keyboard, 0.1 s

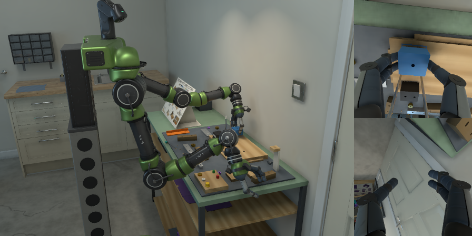R 312 699 1088, 67 74 -1, 47 -42 78, 63, tips 0 -41 145, 12 40 146, -12 40 146. L 344 702 1729, -1 100 2, 27 2 -96, 49, tips 0 34 145, 12 -33 147, -12 -33 147. Base. Camera 778, -1 34 94, 100 3 0

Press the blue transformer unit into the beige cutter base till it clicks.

L> a1 f3 x15
